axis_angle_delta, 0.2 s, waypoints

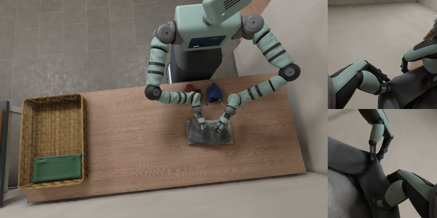R 578 -42 67, 74 7 -67, 67 7 74, 24, tips 13 22 104, 18 58 105, 3 60 105. L 586 31 124, 60 -43 -67, -54 39 -74, 2, tips 13 -28 106, 21 -42 106, 3 -43 106. Base. Camera 648 -275 1186, -20 1 -98, 9 100 -1

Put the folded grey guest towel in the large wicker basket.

right position: 0.0 0.0 0.0; gripper: 1.9; thumb: 0.0 0.2 0.0; index: 0.0 -0.3 0.0; middle: 0.0 -0.4 0.0
left position: 0.0 0.0 0.0; gripper: 0.0; thumb: 0.1 -2.3 -0.9; index: -0.4 1.2 -0.6; middle: 0.1 0.8 -0.4
base: 0.0 0.0 0.0
